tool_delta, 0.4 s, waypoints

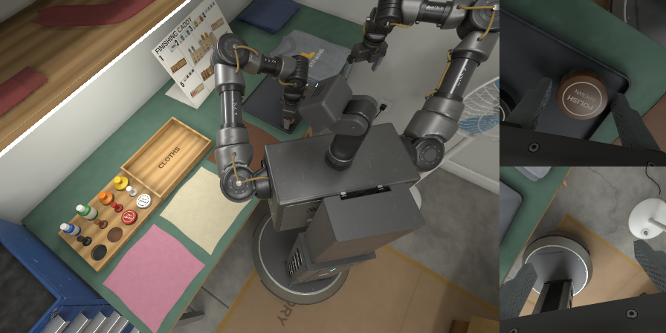R 403 768 804, 0 100 0, 96 0 26, 110. L 133 925 696, 0 100 0, -31 0 -95, 68. Base. Camera 958, -4 89 45, 100 4 0

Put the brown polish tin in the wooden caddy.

R500500500500500500500 L501501500500500500494 B500500500
